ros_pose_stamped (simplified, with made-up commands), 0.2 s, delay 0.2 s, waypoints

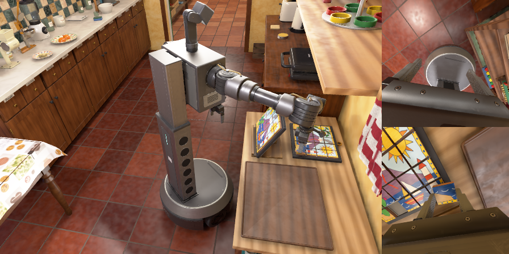R 370 -536 789, 0 -1 -100, -87 -48 1, 49. L 295 116 643, 0 0 -100, 0 -100 0, 110. Base. Camera -652 -1136 1826, 39 68 -63, 83 -55 -7
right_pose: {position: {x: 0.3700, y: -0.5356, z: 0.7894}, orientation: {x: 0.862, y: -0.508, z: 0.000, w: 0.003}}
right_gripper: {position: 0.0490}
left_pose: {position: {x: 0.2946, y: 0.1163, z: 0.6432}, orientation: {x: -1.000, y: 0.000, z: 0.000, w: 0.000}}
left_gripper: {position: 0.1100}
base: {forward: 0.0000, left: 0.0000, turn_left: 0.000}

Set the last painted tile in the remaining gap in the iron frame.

right_pose: {position: {x: 0.4668, y: -0.4539, z: 0.7889}, orientation: {x: 0.895, y: -0.446, z: 0.000, w: 0.004}}
right_gripper: {position: 0.0393}
left_pose: {position: {x: 0.2949, y: 0.1163, z: 0.6433}, orientation: {x: -1.000, y: 0.000, z: 0.000, w: 0.000}}
base: {forward: 0.0001, left: 0.0000, turn_left: 0.001}
